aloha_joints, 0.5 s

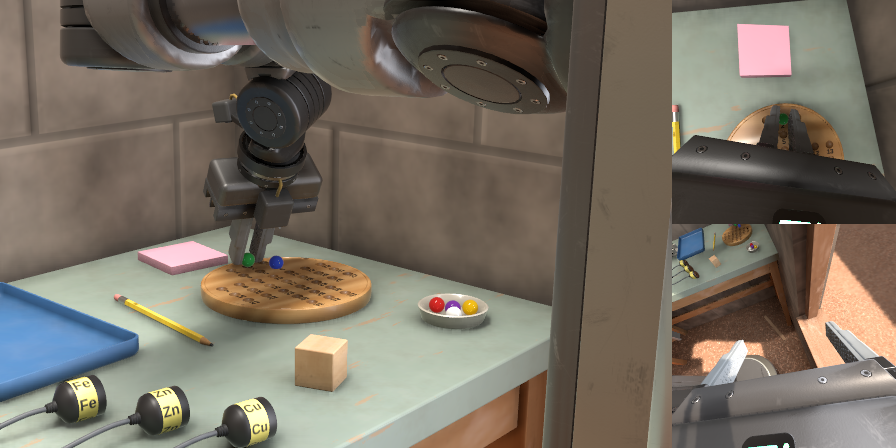R joints 84 38 -67 119 -59 4 -87, 491 -43 221, 13 75 -65, 99 -16 0, 110. L joints 58 82 -64 71 -63 -26 -41, 434 808 34, 21 47 -86, 92 -40 0, 13. Torso joints 714. Camera -341 14 360, 73 63 -26, 65 -76 1
[1.004, 1.427, -1.115, 1.237, -1.106, -0.461, -0.710, 0.12, 1.469, 0.655, -1.175, 2.081, -1.038, 0.063, -1.514, 1.00, 0.714]

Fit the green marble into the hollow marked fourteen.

[0.974, 1.607, -1.110, 1.558, -1.158, -0.412, -0.580, 0.00, 1.469, 0.655, -1.175, 2.080, -1.039, 0.063, -1.514, 1.00, 0.714]
